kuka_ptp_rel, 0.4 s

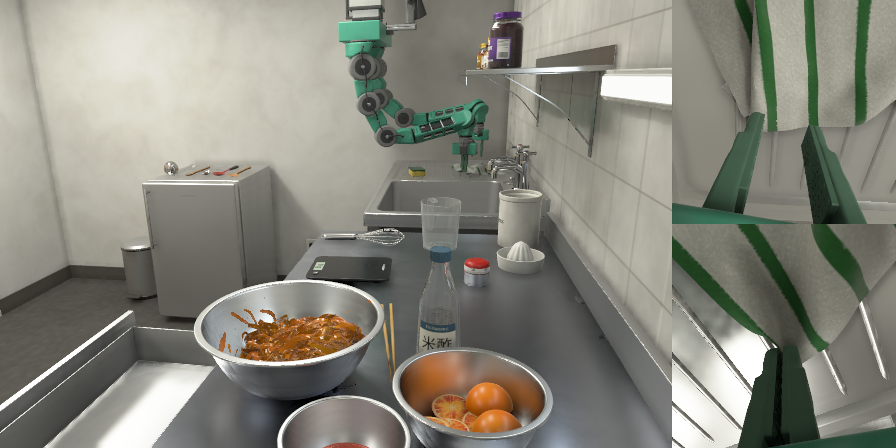R joints -13 9 7 88 132 131 69, 466 -126 914, 0 -1 -100, 97 -24 0, 2. L joints -11 15 24 63 134 128 44, 540 134 950, 0 0 -100, -98 19 0, 34. Torso joints 585. Base. Camera 332 -2599 1360, -19 94 -27, 98 19 -3

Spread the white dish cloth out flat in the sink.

R: GRIP(1.5)
L: PTP_REL {A1 -1.81, A2 -6.09, A3 2.04, A4 5.71, A5 -1.78, A6 2.76, A7 3.48}
